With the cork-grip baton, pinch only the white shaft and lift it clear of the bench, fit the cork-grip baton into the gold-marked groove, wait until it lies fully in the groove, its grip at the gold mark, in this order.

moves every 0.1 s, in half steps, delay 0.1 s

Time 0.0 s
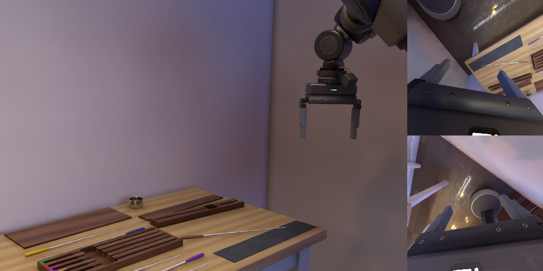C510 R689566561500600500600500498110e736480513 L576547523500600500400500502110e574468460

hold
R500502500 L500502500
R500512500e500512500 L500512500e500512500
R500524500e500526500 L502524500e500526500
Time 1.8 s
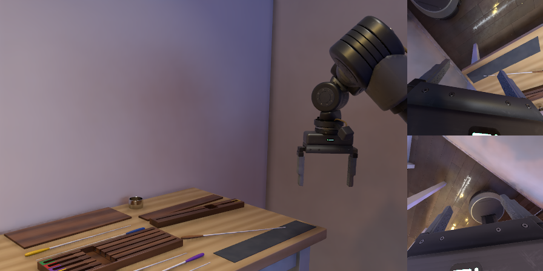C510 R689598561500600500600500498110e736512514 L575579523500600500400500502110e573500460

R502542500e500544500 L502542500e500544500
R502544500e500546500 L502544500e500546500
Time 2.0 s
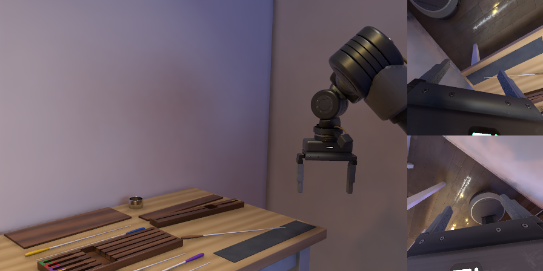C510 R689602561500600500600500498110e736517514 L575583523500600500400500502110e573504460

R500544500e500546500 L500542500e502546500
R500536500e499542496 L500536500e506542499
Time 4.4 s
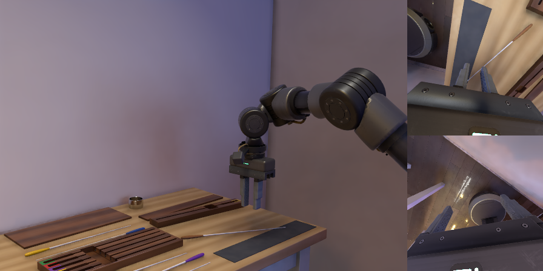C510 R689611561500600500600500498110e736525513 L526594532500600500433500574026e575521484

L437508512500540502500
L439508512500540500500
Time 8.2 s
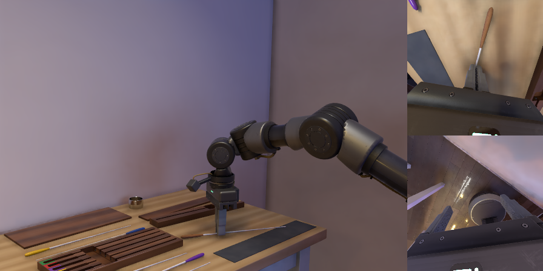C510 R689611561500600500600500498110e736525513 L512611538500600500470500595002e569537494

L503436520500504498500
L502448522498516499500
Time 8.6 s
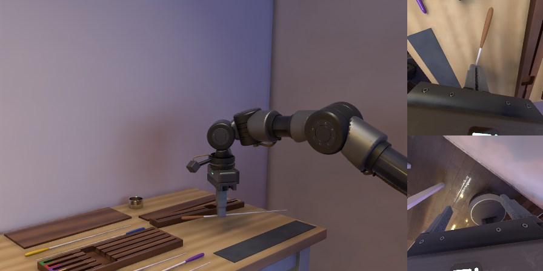C510 R689611561500600500600500498110e736525513 L512602542501600499478501598002e572537499

L501480518496540499500
L500482516494542500500
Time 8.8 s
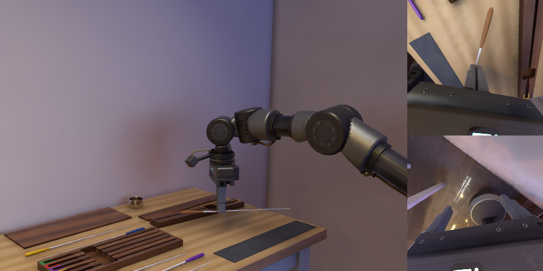C510 R689611561500600500600500498110e736525513 L513600544501600497491503600002e573539501

L500486516494540500500
L501488518494540501500
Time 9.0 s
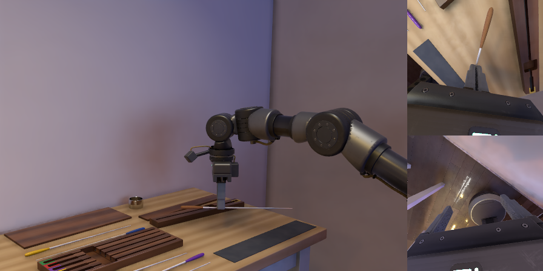C510 R689611561500600500600500498110e736525513 L512599546500600494508506599002e574541504

L499490519496540501500
L500490516494542501500
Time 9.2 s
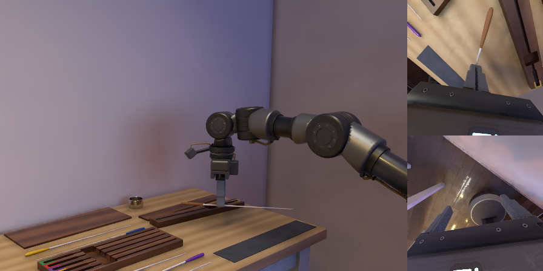C510 R689611561500600500600500498110e736525513 L512598548499600492522508597002e574542505

L498492515494540501500
L498492517494540501500
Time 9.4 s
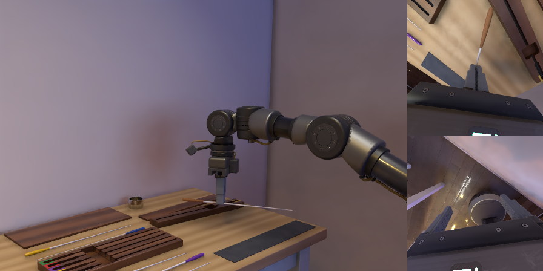C510 R689611561500600500600500498110e736525513 L512597549498600491532510594002e575544506

L498494517497540503500
L498496517497542503500
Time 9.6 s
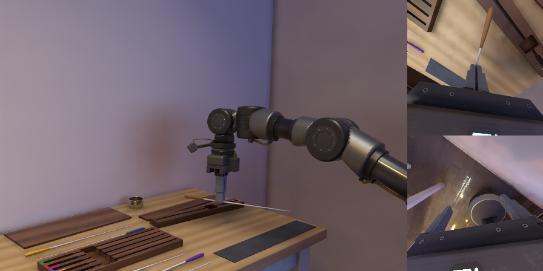C510 R689611561500600500600500498110e736525513 L512597551495599489548512587002e575545507

L498494517497542503500
L498494517495540503500
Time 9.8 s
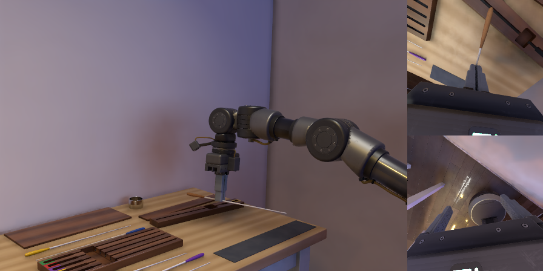C510 R689611561500600500600500498110e736525513 L512596552493599489557513581002e575546508

L498496517495540503500
L499498519497540505500
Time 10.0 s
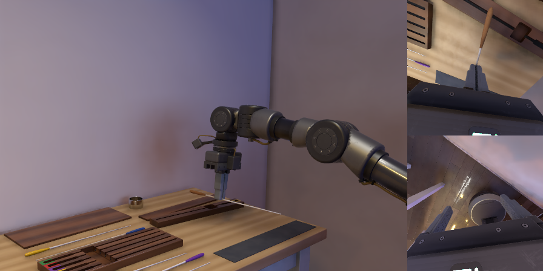C510 R689611561500600500600500498110e736525513 L512596554490599488567515572002e575547509

L499498519497540505500
L498496517497540505500
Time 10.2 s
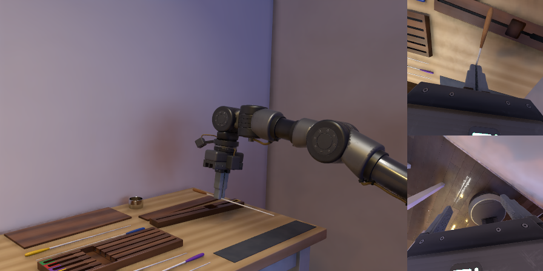C510 R689611561500600500600500498110e736525513 L511596556486598489578518560002e576546509

L496498517497542505500
L497500519497542505500
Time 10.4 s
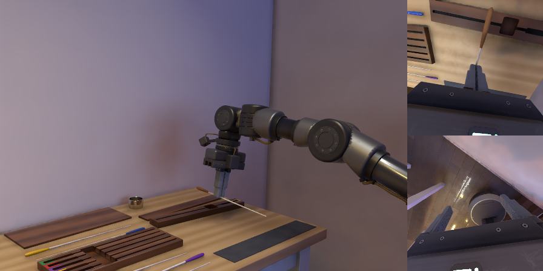C510 R689611561500600500600500498110e736525513 L511596557484598490584519551002e577546510

L497500519500542506500
L499500519500540506500
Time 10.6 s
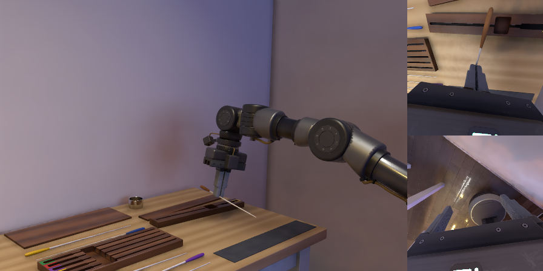C510 R689611561500600500600500498110e736525513 L511596560480598492591522535002e577545510

L499498519500540506500
L497498521500540506500
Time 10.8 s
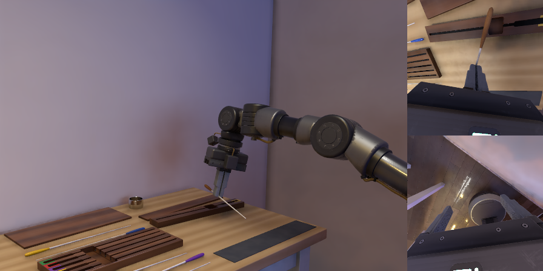C510 R689611561500600500600500498110e736525513 L511596561478597494594523526002e578544510

L497502521499540504500
L497504519499542504500
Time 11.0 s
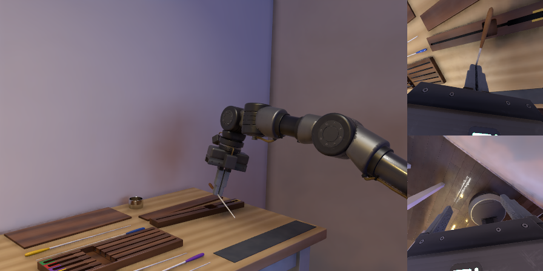C510 R689611561500600500600500498110e736525513 L510596563475597497596525513002e579544510

L497502519500540506500
L497502521501540506500
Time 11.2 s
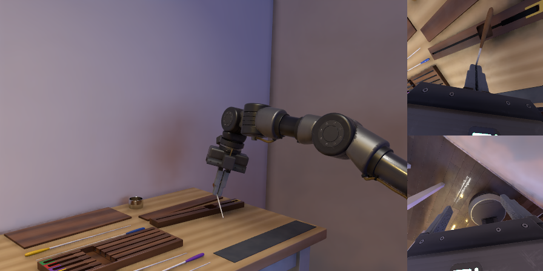C510 R689611561500600500600500498110e736525513 L510596566473596501596527496002e579543510

L499502521501542506500
L497504521501542506500
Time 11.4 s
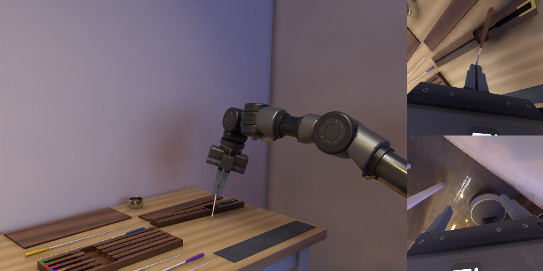C510 R689611561500600500600500498110e736525513 L510597567472596504595529486002e579543510

L497504521501540506500
L498506523501540506500
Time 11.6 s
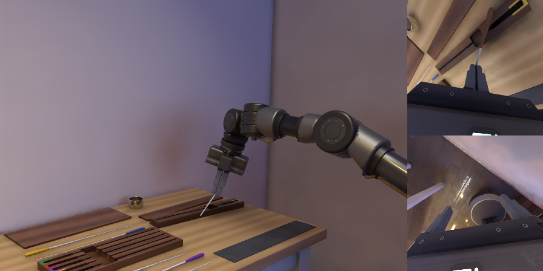C510 R689611561500600500600500498110e736525513 L509597569470595509591531473002e579543510

L500508523503542505500
L500508523503542505500
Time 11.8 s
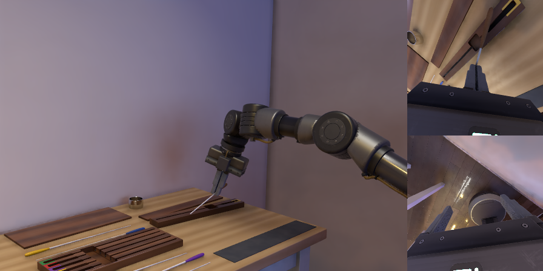C510 R689611561500600500600500498110e736525513 L509598572470594513586533461002e579543510

L498508523503540505500
L498510523503540505500
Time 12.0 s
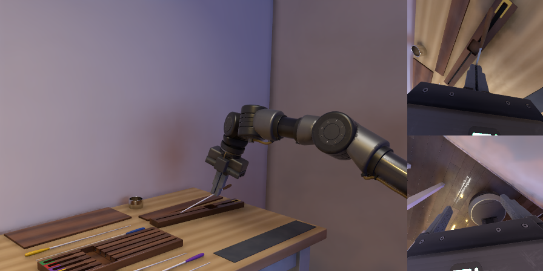C510 R689611561500600500600500498110e736525513 L509599575471594520577535447002e578544510

L498512525505540505500
L498512525505540503500
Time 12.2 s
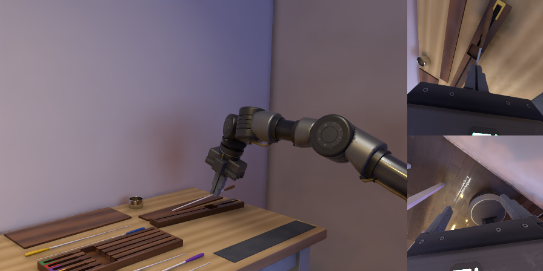C510 R689611561500600500600500498110e736525513 L509600576472593524571537440002e576546509

L496514526505538503500
L494520524502528501500
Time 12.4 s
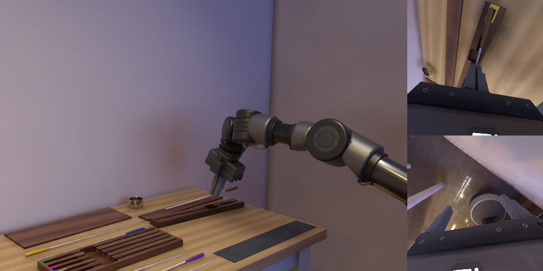C510 R689611561500600500600500498110e736525513 L508602580475592529560539430002e573550509

L492526525502516501500
L493528520
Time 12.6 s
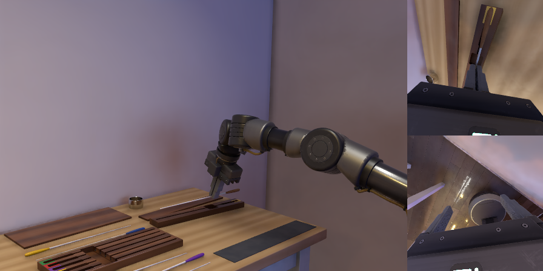C510 R689611561500600500600500498110e736525513 L507604582476592531557539428002e571555509

L492526517
hold
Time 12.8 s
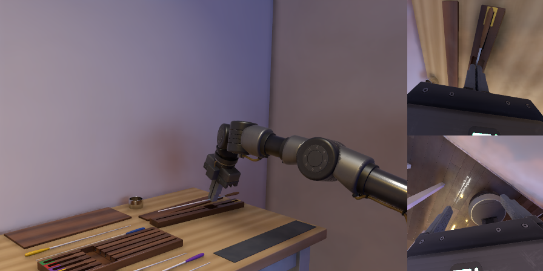C510 R689611561500600500600500498110e736525513 L507606583476592531557539428002e570559509

L497506503
L500500500500502500500
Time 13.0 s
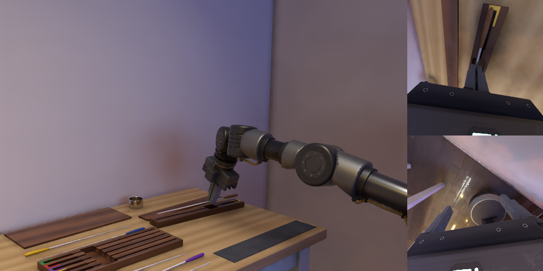C510 R689611561500600500600500498110e736525513 L506607583476592531557539428002e570560509

hold
hold
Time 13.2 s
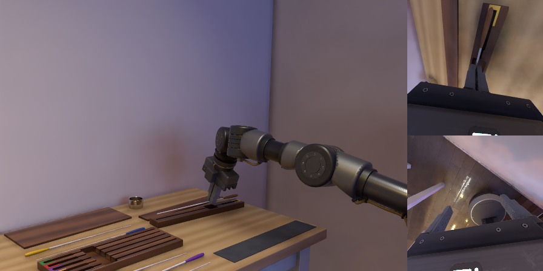C510 R689611561500600500600500498110e736525513 L506607583476592531556539427002e569561509

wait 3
L502496501
hold
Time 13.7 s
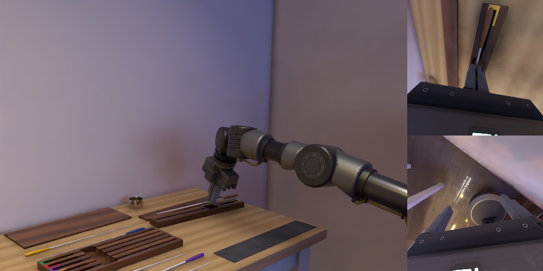C510 R689611561500600500600500498110e736525513 L507607583476592531556539427002e569561509

L502498501
hold
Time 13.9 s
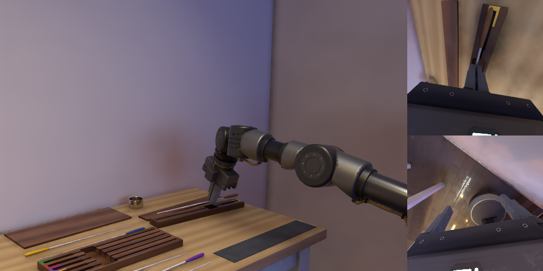C510 R689611561500600500600500498110e736525513 L507607584476592531556539427002e570561509

hold
hold
L500506500
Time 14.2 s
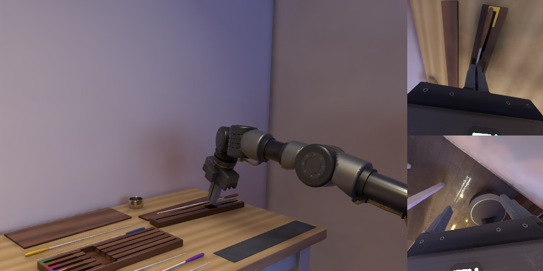C510 R689611561500600500600500498110e736525513 L507607584476592531556539427002e570561509

L498512500
L498518500e503500503
